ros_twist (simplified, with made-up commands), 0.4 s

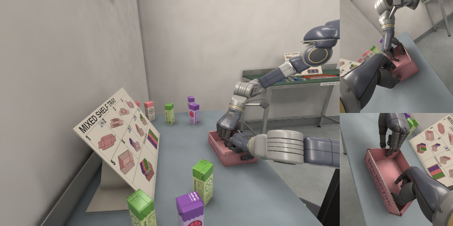R 530 -17 898, 1 1 -100, 77 64 1, 18, tips 15 23 124, 14 69 125, 7 43 74, -10 40 66, -21 39 60. L 534 109 919, 4 -34 -94, -9 94 -34, 0, tips 16 -39 122, 16 -60 123, 6 -45 70, -10 -40 61, -21 -40 55. Base. Camera 774 584 1293, 1 -93 -37, -100 2 -7

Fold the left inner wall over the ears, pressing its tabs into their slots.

right_twist: {linear: {x: -0.001, y: 0.001, z: 0.000}, angular: {x: 0.00, y: 0.00, z: 0.00}}
right_gripper: {position: 0.026}
right_thumb: {thumb_x: 0.001, thumb_y: 0.002, thumb_z: 0.002}
right_index: {index_x: 0.000, index_y: 0.000, index_z: 0.000}
right_middle: {middle_x: 0.000, middle_y: 0.000, middle_z: 0.000}
right_ring: {ring_x: 0.000, ring_y: 0.000, ring_z: 0.000}
right_little: {little_x: 0.000, little_y: 0.000, little_z: 0.000}
left_twist: {linear: {x: 0.000, y: -0.004, z: -0.022}, angular: {x: 0.00, y: 0.00, z: 0.00}}
left_gripper: {position: 0.000}
left_thumb: {thumb_x: 0.003, thumb_y: -0.023, thumb_z: -0.013}
left_index: {index_x: 0.004, index_y: 0.024, index_z: -0.014}
left_middle: {middle_x: 0.000, middle_y: 0.000, middle_z: -0.010}
left_ring: {ring_x: 0.000, ring_y: -0.001, ring_z: -0.005}
left_little: {little_x: -0.001, little_y: -0.003, little_z: -0.007}
cmd_vel: {linear: {x: 0.000, y: 0.000}, angular: {z: 0.000}}
